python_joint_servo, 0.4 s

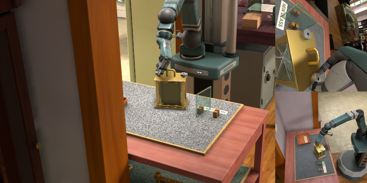R joints -20 16 89 37 -40, 629 192 164, 26 -32 -91, 63 77 -10, 11, tips 16 28 125, 15 64 126, 7 44 63. Torso joints 479. Base. Camera 2008 1218 897, -69 -58 -43, -62 78 -5
arm.servo_j([-0.342, 0.287, 1.547, 0.641, -0.705])
arm.gripper.move(0.011)
arm.move_thumb(0.016, 0.028, 0.125)
arm.move_index(0.015, 0.064, 0.126)
arm.move_middle(0.007, 0.044, 0.063)
torso.move(0.479)
base.move(0.000, 0.000, 0.000)

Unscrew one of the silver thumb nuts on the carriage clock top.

arm.servo_j([-0.297, 0.357, 1.415, 0.820, -0.042])
arm.gripper.move(0.018)
arm.move_thumb(0.015, 0.024, 0.125)
arm.move_index(0.015, 0.069, 0.126)
arm.move_middle(0.007, 0.044, 0.070)
